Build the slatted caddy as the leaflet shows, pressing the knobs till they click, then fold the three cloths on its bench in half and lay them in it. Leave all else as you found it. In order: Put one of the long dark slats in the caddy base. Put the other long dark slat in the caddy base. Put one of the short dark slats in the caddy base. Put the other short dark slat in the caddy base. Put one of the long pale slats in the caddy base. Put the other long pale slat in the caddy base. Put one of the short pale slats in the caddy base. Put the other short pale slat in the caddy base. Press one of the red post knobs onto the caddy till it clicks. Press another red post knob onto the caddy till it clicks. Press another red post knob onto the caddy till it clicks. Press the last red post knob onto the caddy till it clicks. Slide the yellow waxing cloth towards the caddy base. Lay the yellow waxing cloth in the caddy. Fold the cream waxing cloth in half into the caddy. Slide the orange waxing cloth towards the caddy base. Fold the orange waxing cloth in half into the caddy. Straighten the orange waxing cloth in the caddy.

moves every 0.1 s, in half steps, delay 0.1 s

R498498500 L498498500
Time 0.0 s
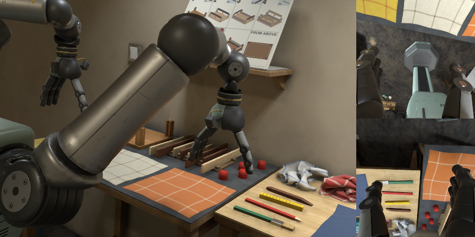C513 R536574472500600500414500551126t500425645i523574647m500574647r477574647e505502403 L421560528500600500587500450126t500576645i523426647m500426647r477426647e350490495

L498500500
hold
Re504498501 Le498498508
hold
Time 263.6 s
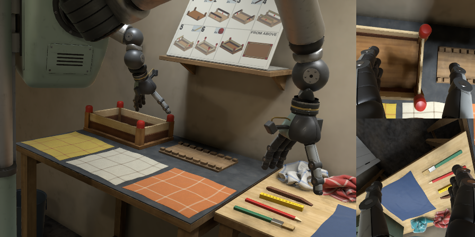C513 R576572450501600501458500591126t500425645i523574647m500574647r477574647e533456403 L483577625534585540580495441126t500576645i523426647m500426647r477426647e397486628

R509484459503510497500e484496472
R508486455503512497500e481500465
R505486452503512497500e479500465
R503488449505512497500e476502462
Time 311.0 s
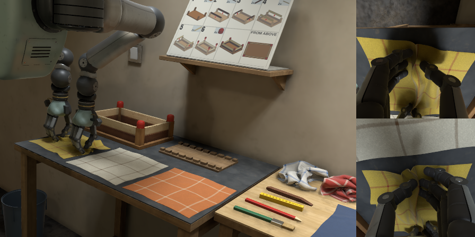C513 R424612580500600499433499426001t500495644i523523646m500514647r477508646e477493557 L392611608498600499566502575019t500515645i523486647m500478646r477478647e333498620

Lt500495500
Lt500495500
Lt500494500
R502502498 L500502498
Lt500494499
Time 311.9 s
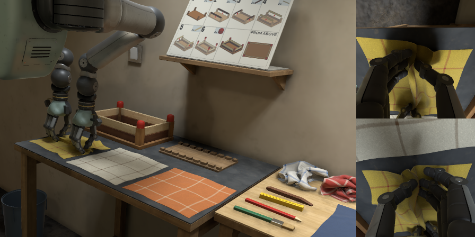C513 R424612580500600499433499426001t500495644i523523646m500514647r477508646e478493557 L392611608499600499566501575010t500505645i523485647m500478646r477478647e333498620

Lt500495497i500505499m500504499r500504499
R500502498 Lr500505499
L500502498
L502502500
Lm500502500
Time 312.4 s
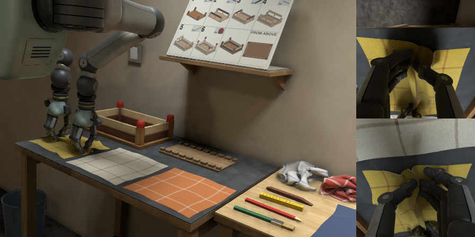C513 R424612580500600499433499426001t500495644i523523646m500514647r477508646e477493557 L392611608498600499566502575005t500503644i523487646m500480646r477481646e333498620

hold
R502504498 L502504500
Lr500501500
L503502503
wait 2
R502502498
hold
L503502503
R502504498
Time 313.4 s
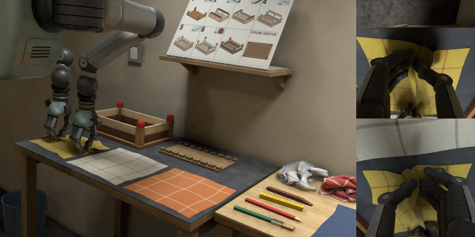C513 R424612581500600499433499426001t500495644i523523646m500514647r477508646e478493557 L392611608498600499566502575004t500503643i523486647m500481646r477481646e333498620

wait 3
R502502498 L503502503
hold
hold
R502504498
L503502503
hold
R502502500
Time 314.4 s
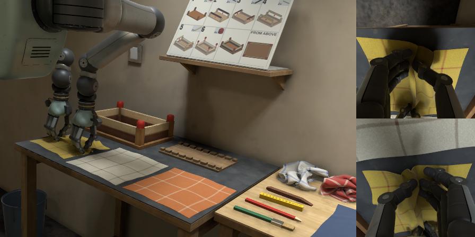C513 R425612581500600499433499426001t500495644i523523646m500514647r477508646e478493556 L392611609498600499566502575003t500502643i523485647m500481646r477481646e333498620

L502502502
R502504498
L503502503
hold
R502502500
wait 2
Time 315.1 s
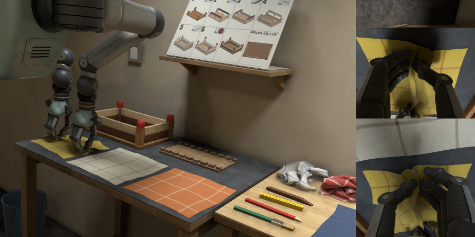C513 R425612581499600499433499426001t500495644i523523646m500514647r477508646e478493557 L393611609498600499566502575003t500502643i523485647m500481646r477482646e333498620

R502504498
hold
hold
R502502500
hold
hold
R502504498
hold
hold
hold
R502502500
hold
hold
R502504498
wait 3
Rt500507496i500497499m500493498r500497499 Lt500495498i500507498m500503499r500503499
Rt500511494i500494498m500491497r500495498 Lt500492496i500509498m500505499r500505499
Lt500492496
Ri500496499 Lt500492496i500508498r500504499
Li500508497
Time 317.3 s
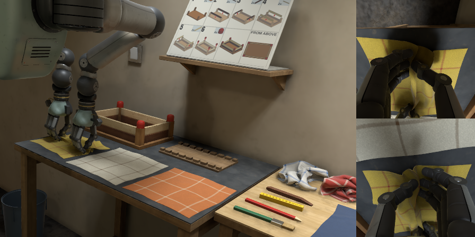C513 R425612581500600499433499426000t500496643i523518645m500515647r477507645e478493556 L393611609498600499566502575000t500500642i523487647m500482646r477484646e333498620

Lm500505499r500503499
R500502498 L502500500i500507498
R500500498 L502498500i500504499
R500498498 L502494500
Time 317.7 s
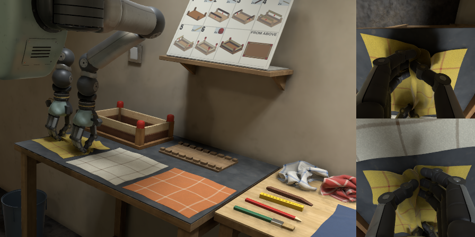C513 R425612581500600499433499426000t500497643i523518645m500515647r477507645e478493556 L393611609498600499566502575000t500499642i523493645m500481646r477485645e333498620

R500494498
R501492496 L500492498t500493496m500506498
R501490496 L501488496t500493497
R500488498 L501486496
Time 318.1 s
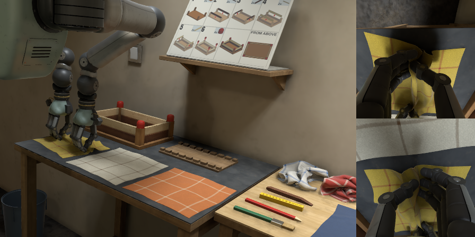C513 R425611581500600499433499426000t500497643i523518645m500514647r477507645e478493556 L393610610499600499566502575000t500498642i523494644m500481646r477486645e333498620

R500484498 L500484498
R503482497 L500482498m500507498r500502499
R503480497 L498480498i500502499
R503476497 L498476498
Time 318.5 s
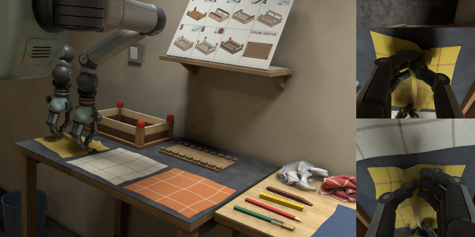C513 R425607581500600499433499426000t500497643i523518645m500514647r477506645e479490556 L393607610499600499566501575000t500497642i523495644m500480646r477486645e332495620

R501476496 L500474498i500501500
R500476498 L500474498
R502476498 L498478498
R503480497 L500482498r500502500
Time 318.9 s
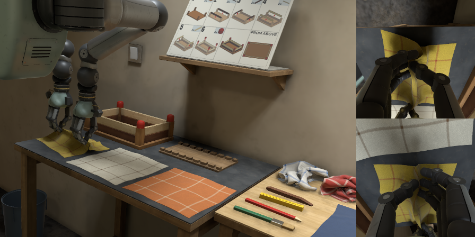C513 R425603581500600499433499426000t500497643i523518645m500514647r477506645e480487556 L393602610499600499566501575000t500497642i523496644m500480646r477487645e331493620

R501486496 L500484498
Lm500508498
Li500501500
Lt500493496
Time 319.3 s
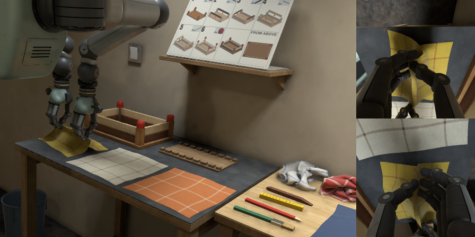C513 R425600581500600499433499426000t500497643i523518645m500514647r477506645e480485555 L393599610499600499566501575000t500497642i523496644m500480646r477487645e330491620

hold
R501498496
L500498498
R500492498 L500492498
R500484498 L501484496
R500476498 L501476496
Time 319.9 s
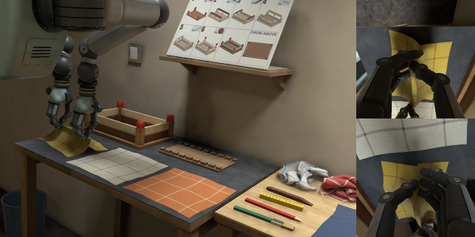C513 R425598581500600499433499426000t500497643i523518645m500514647r477506645e480484555 L393598610499600499566501575000t500497642i523497644m500480646r477487645e330491620

R500472498 L503472497r500502499
R500472498 L503470497
R500470498 L501470496
R501470496e503476497 L500470498
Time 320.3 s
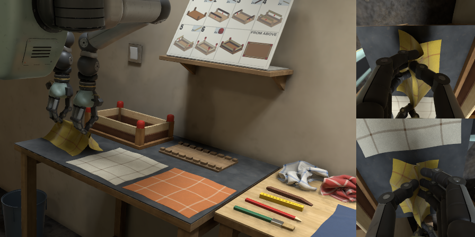C513 R425592581500600499433499426000t500497643i523518645m500514647r477506645e481480554 L393592610499600499566501575000t500497642i523497644m500480646r477487645e329488620

R501470496 L500470498
R500472498 L500470498
R501472496 L500470498
R500470498 L500470498
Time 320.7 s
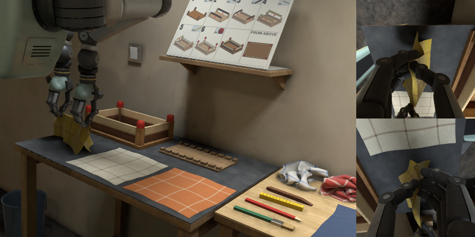C513 R425587581500600499433499426000t500497643i523518645m500514647r477506645e482477554 L393586610499600499566501575000t500497642i523497644m500480646r477487645e328485620

R500470498 L501470496e500478498
R501472496 L500472498e500474498
R501476496 L501476496e502476498
R501480496 L500480498e502474498
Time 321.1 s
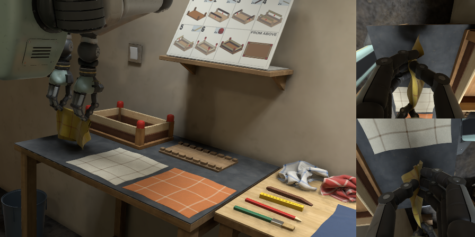C513 R425580581500600499433499426000t500497643i523518645m500514647r477506645e483472552 L393580610499600499566501575000t500497642i523497644m500480646r477487645e327479619

R501486496 L500486498e504482499
L501492496e504488499
Le502498500
R500498498
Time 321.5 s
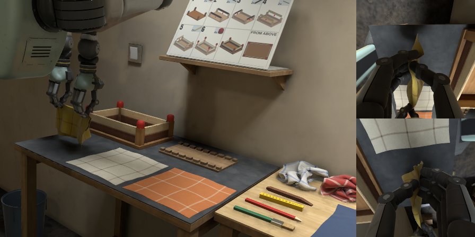C513 R425579581500600499433499426000t500497643i523518645m500514647r477506645e483471552 L393578610499600499566501575000t500497642i523497644m500480646r477487645e328476619

hold
hold
hold
hold
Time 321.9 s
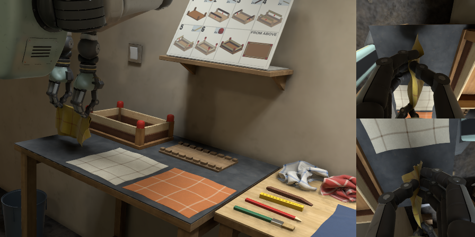C513 R425579581500600499433499426000t500497643i523518645m500514647r477506645e483471552 L393578610499600499566501575000t500497642i523497644m500480646r477487645e328476619

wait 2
R510498502502500498500 L510498502502500498500
R519498506505500497500 L521498507505498497500
R530500511505498495500 L530498511505498495500
R536500514507498495500 L535498516508498494500
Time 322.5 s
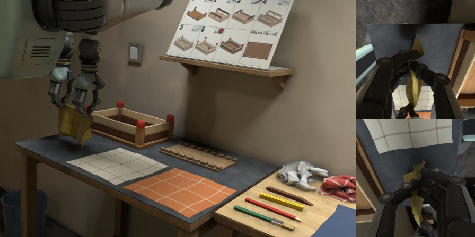C513 R426579582501600501433501426000t500497643i523518645m500514647r477506645e483470552 L395578611500600501566499575000t500497642i523497644m500480646r477487645e329476619

R537500517508498494500 L537498519508498492500
R535500518508498494500 L537498519508498492500
R534498520508498494500 L535500518508498492500
R534498520508498494500e503490495 L533500518510498494500
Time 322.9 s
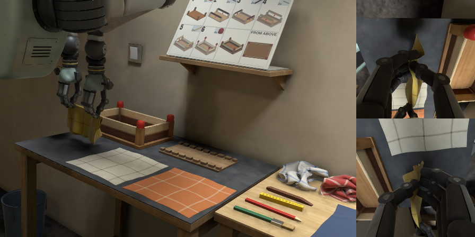C513 R434579586505600506435508425000t500497643i523518645m500514647r477506645e486469550 L403578615505600506565492576000t500497642i523497644m500480646r477487645e333477619

R534500520508496494500 L532500520510496494500
R534502522508496494500 L532502520508496494500e522502501
R536504523510498494500 L530502519508498494500e520500501
R534504522510498494500 L530504519510498492500
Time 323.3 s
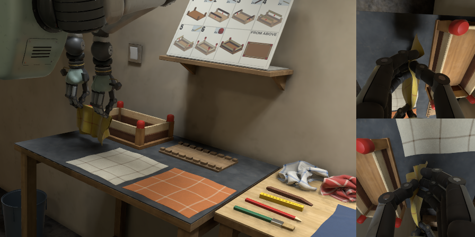C513 R443579592510599512437516424000t500497643i523517645m500514647r477506645e487468549 L411579621510599513562483577000t500497642i523497644m500480646r477487645e338477620

R534506524508498494500 L530504519510496492500
R531506526508498492500 L528504521508498494500
R527506525510496494500 L525504524508498494500
R524506528510496494500 L523506526508498494500
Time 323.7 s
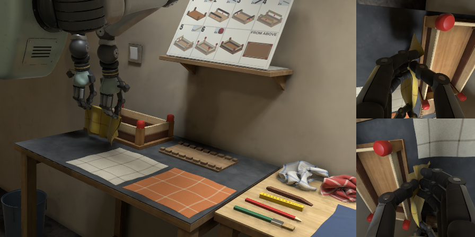C513 R450581598514597518439523424000t500497643i523517645m500514647r477506645e488468548 L417580625515597519560476577000t500497642i523497644m500480646r477487645e340479620

R524510528508500494500 L522508528510498494500
R522512530508500494500 L522510528510500494500
R522512530508500494500 L522512530508500494500
R524512528510500494500 L524512528508500494500
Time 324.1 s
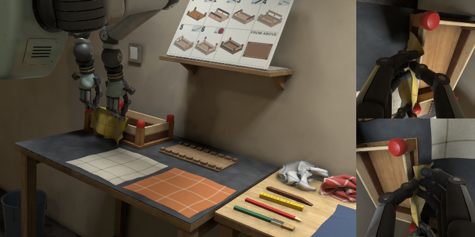C513 R455583605519595524442530425000t500497643i523517645m500514647r477506645e488470549 L422582632519595525558469576000t500497642i523497644m500480646r477487645e343481620

R524512528510500494500 L524512528510500494500
R524512528507500495500e490508508 L524510530508500494500
R524508530507500495500e490508508 L523508532507500495500
R523504532507500495500 L522506532505500495500
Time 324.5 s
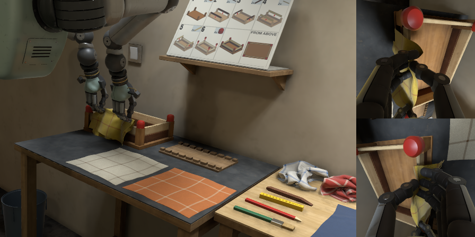C513 R461586612523593529443537427000t500498643i523517645m500514647r477506645e486473550 L428585639523593530556462574000t500497642i523497644m500480646r477487645e345484620

R525504532 L524504530505500495500
R525504532505500497500e503524503 L526502530505500497500e526504496
R524506530505500497500e508536502 L526504530505500497500
R524510528505500497500 L524506530
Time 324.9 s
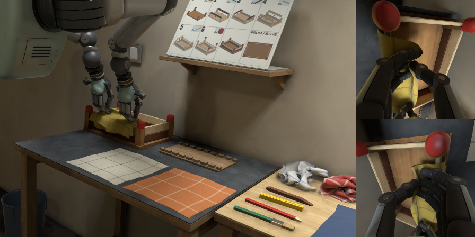C513 R466588620525591533444541428000t500498643i523517645m500514647r477506645e486476551 L433587647525591533555458572000t500497642i523497644m500480646r477487645e349486620

R521512525 L519512525502500498500
R517514522502500498500 L518514520503500497500
R513514515 L513514515
R508508510 L508508510
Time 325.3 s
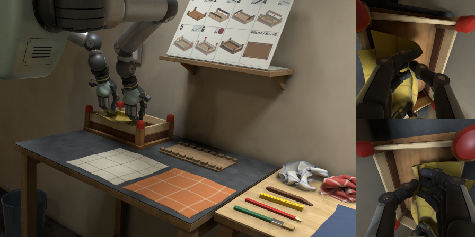C513 R471591626527590535445544429000t500498643i523517645m500514647r477506645e486481552 L439590653527590535554455572000t500497642i523497644m500480646r477487645e354489619

R503502503 L503504503502500500500
R500500498
hold
hold
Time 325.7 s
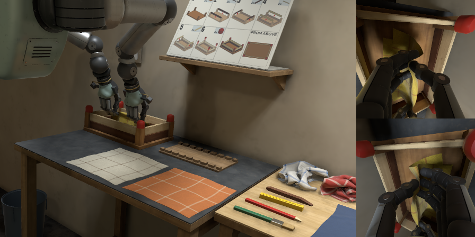C513 R472592628527590535445544429000t500498643i523517645m500514647r477506645e486482552 L440591655527589536554455571000t500497642i523497644m500480646r477487645e355490619

R500498498
R502500500 L502500502
R505504503 L505502505
R507506506502500498500 L505504505
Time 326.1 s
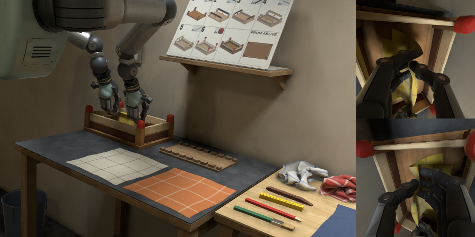C513 R472592628527590535445544429000t500498643i523517645m500514647r477506645e486482552 L440591655527589536554455571000t500497642i523497644m500480646r477487645e355490619

R507504506 L505504505
R505502505 L505504505
R505502505e499518504 L505504505502500498500
R505504505e502522500 L505504505
